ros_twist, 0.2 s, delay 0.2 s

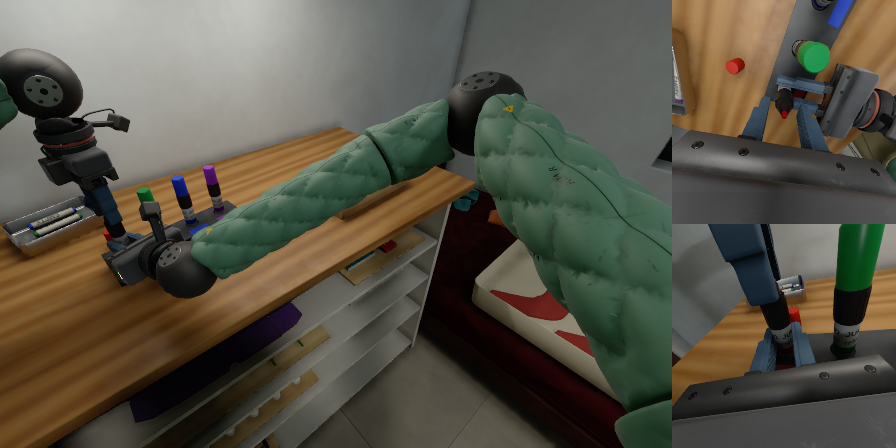R 607 399 57, 52 83 -17, 85 -53 0, 20. L 606 398 126, 0 0 -100, -58 -82 0, 36. Base. Camera 148 5 437, 80 -1 -59, -1 -100 1

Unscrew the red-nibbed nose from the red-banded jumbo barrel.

right_twist: {linear: {x: 0.000, y: 0.000, z: 0.000}, angular: {x: 0.00, y: 0.00, z: 0.00}}
right_gripper: {position: 0.001}
left_twist: {linear: {x: -0.001, y: -0.002, z: -0.020}, angular: {x: 0.00, y: 0.00, z: 0.00}}
left_gripper: {position: 0.036}
cmd_vel: {linear: {x: 0.000, y: 0.000}, angular: {z: 0.00}}
